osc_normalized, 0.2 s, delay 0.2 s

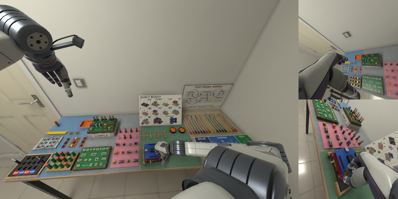R 347 -312 91, -1 1 -100, 99 16 -1, 5, tips 14 31 125, 16 59 125, 6 44 74, -10 40 66, -22 39 60. L 616 -9 588, 0 0 -100, -100 0 0, 96, tips 15 12 123, 21 -106 124, 4 -106 125, -13 -107 122, -28 -104 102. Base. Camera 123 -54 787, 65 -50 -57, -61 -80 0

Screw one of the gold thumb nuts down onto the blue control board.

[-0.001, -0.001, -0.002, 0.000, 0.005, -0.667, 1.00, 0.000, 0.000, 0.000, 0.000, 0.000, 0.000, 0.000, 0.001, -0.015, 0.000, 0.000, -0.008, 0.002, 0.000, -0.013, 0.000, 0.000, 0.000, 0.000, 0.000, 0.000, -1.00, 0.000, 0.000, 0.000, 0.000, 0.000, 0.000, 0.000, 0.000, 0.000, 0.000, 0.000, 0.000, 0.000, 0.000, 0.000, 0.000, 0.000, 0.000]
